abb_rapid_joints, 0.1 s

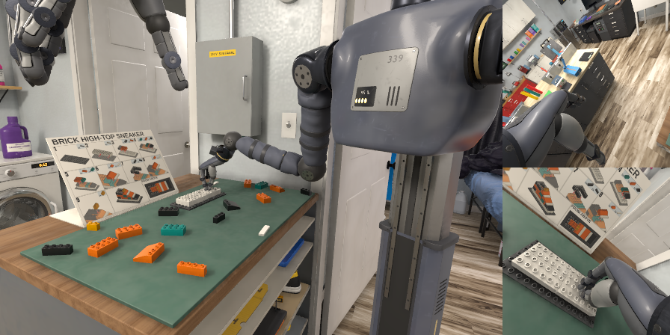R joints -21 15 66 104 23 -69 5, 189 -667 52, 1 -2 -100, 48 -87 2, 0, tips 14 42 124, 24 51 126, 6 51 125, -10 40 66, -21 39 59. L joints 88 21 -65 91 54 -98 60, 606 55 398, 0 0 -100, -100 0 0, 96, tips 15 12 123, 21 -106 124, 4 -106 125, -13 -107 122, -28 -104 102. Torso joints 828. Base. Camera 651 352 371, -54 -82 -21, -84 54 2
T_ROB_R: MoveAbsJ [-21.5,14.6,66.0,104.4,23.3,-68.8,5.2], vmax, fine, tool0;
T_ROB_R: g_MoveTo 0.0;
T_ROB_R: Set_thumb [14.4,42.3,124.1];
T_ROB_R: Set_index [23.5,50.6,125.7];
T_ROB_R: Set_middle [6.2,51.2,124.5];
T_ROB_R: Set_ring [-9.8,40.1,65.9];
T_ROB_R: Set_little [-21.2,38.9,59.1];
T_ROB_L: MoveAbsJ [88.2,21.1,-65.3,91.3,54.1,-97.7,59.8], vmax, fine, tool0;
T_ROB_L: g_MoveTo 96.0;
T_ROB_L: Set_thumb [15.1,12.0,123.1];
T_ROB_L: Set_index [21.1,-105.7,124.2];
T_ROB_L: Set_middle [4.0,-106.2,125.3];
T_ROB_L: Set_ring [-12.5,-106.9,121.5];
T_ROB_L: Set_little [-28.1,-104.4,102.2];
Set_torso [828.2];
Set_base [0.0,0.0,0.0];

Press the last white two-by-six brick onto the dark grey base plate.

T_ROB_R: MoveAbsJ [-21.1,13.6,65.0,101.4,22.9,-66.3,4.4], vmax, fine, tool0;
T_ROB_R: Set_thumb [16.4,56.3,119.1];
T_ROB_R: Set_index [21.5,41.6,122.7];
T_ROB_R: Set_middle [5.2,44.2,121.5];
T_ROB_R: Set_ring [-9.8,40.1,63.2];
T_ROB_R: Set_little [-20.2,38.9,56.1];
T_ROB_L: MoveAbsJ [88.4,20.4,-65.6,90.6,54.0,-97.8,59.7], vmax, fine, tool0;
Set_base [-0.2,0.0,0.0];
